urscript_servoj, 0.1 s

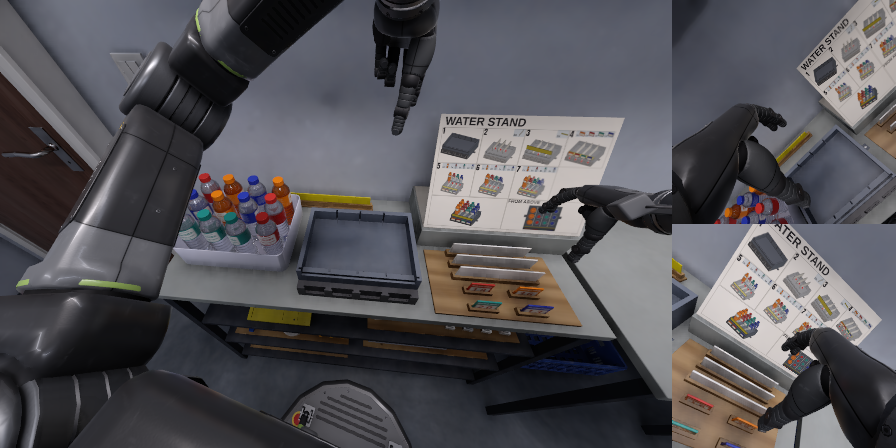R joints 77 69 -62 115 66 -66 34, 505 -289 244, 13 4 -99, 97 22 14, 95, tips 15 -9 124, 24 99 125, 6 103 125, -10 40 66, -22 39 60. L joints 110 19 -62 94 72 -112 66, 470 45 444, 0 1 -100, -100 1 0, 95, tips 15 9 124, 24 -99 125, 6 -103 125, -10 -40 66, -22 -39 60. Torso joints 278. Base. Head 19 45. Camera 95 23 587, 63 23 -74, 32 -95 -2
servoj([1.3504, 1.2001, -1.0843, 2.0028, 1.1605, -1.1525, 0.5933]) # right
rq_move(2) # right
set_thumb([0.015, -0.009, 0.124]) # right
set_index([0.024, 0.099, 0.125]) # right
set_middle([0.006, 0.103, 0.125]) # right
set_ring([-0.010, 0.040, 0.066]) # right
set_little([-0.022, 0.039, 0.060]) # right
servoj([1.9194, 0.3378, -1.0763, 1.6436, 1.2491, -1.9466, 1.1521]) # left
rq_move(2) # left
set_thumb([0.015, 0.009, 0.124]) # left
set_index([0.024, -0.099, 0.125]) # left
set_middle([0.006, -0.103, 0.125]) # left
set_ring([-0.010, -0.040, 0.066]) # left
set_little([-0.022, -0.039, 0.060]) # left
set_torso([0.278])
set_base([0.000, 0.000, 0.0000])
set_head([0.3260, 0.7830])

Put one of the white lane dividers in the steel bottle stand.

servoj([1.2634, 1.1982, -1.1277, 2.0053, 1.0640, -1.0573, 0.6331]) # right
rq_move(58) # right
set_thumb([0.015, 0.002, 0.124]) # right
set_index([0.024, 0.087, 0.125]) # right
set_middle([0.006, 0.091, 0.125]) # right
set_little([-0.021, 0.039, 0.059]) # right
servoj([1.9399, 0.5093, -1.1582, 1.8004, 1.3475, -1.8536, 1.1679]) # left
rq_move(58) # left
set_thumb([0.015, -0.002, 0.124]) # left
set_index([0.024, -0.087, 0.125]) # left
set_middle([0.006, -0.091, 0.125]) # left
set_little([-0.021, -0.039, 0.061]) # left
set_base([0.000, 0.000, 0.0002])
